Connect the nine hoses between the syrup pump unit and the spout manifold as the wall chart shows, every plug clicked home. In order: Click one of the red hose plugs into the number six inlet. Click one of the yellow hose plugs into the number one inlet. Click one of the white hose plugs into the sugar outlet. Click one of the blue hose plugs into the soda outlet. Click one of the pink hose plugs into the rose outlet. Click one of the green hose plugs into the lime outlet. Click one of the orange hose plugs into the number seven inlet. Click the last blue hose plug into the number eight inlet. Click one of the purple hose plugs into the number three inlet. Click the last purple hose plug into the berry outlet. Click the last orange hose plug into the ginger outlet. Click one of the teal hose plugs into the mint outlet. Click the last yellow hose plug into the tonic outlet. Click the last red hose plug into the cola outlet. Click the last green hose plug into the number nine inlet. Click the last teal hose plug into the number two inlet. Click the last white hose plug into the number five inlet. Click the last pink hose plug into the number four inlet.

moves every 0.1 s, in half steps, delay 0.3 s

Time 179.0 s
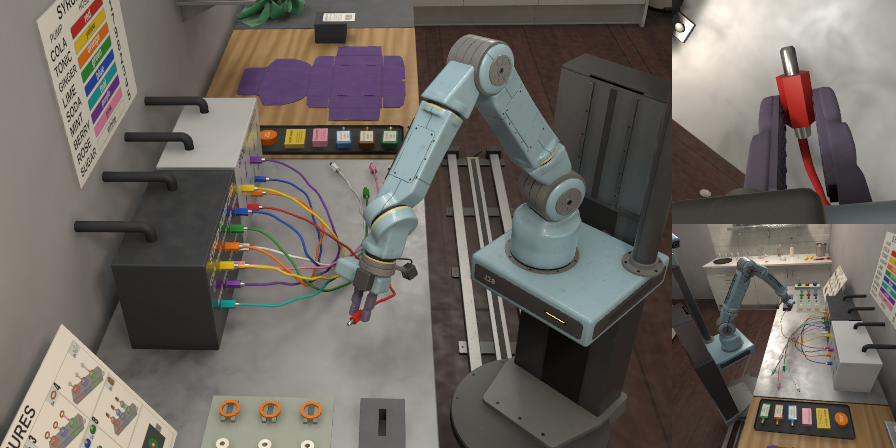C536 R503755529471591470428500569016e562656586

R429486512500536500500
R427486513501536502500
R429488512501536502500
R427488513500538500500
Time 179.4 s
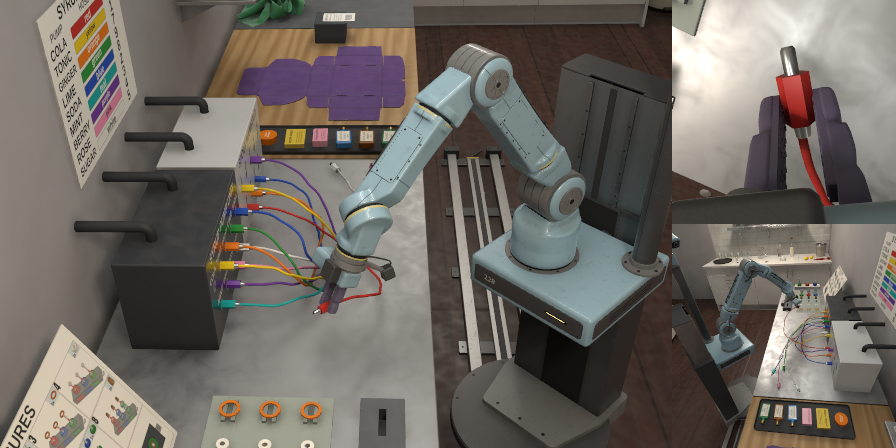C536 R485752532463591480453501588016e559659581

R427490513500538500500e470534475
R429494512500536500500
R429498512500534500500
R431504508501530502500
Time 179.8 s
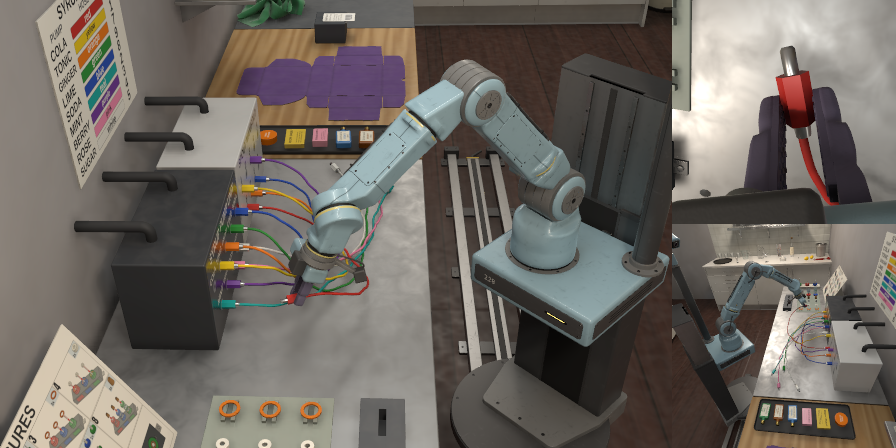C536 R470749535459591491479500598016e554666574

R434508506501526502500
R447510503498514501500
R461508505498504501500
R480504503
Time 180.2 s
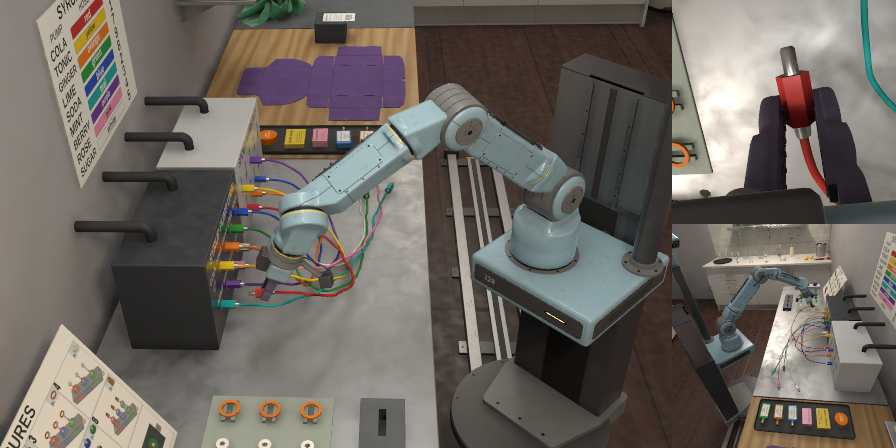C536 R456750537458591500500500600016e546677569

hold
hold
hold
hold
